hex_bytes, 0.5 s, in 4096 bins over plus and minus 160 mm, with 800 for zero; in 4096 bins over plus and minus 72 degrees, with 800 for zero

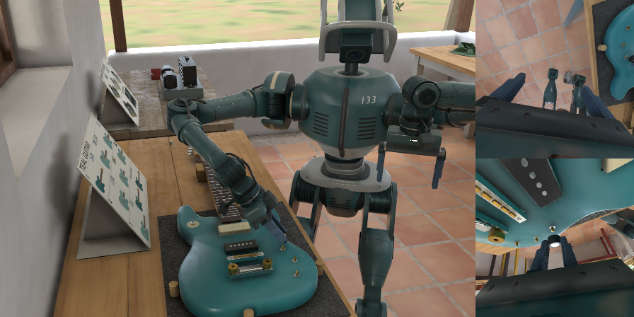R 97 653 964, 59 81 -4, 6 0 100, 23. L 384 500 954, 0 100 0, -95 0 31, 110. Base. Camera 745, -1 42 91, 100 2 0

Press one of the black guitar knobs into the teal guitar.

8737FE8A8800800800FFF800800800800800800000800800800
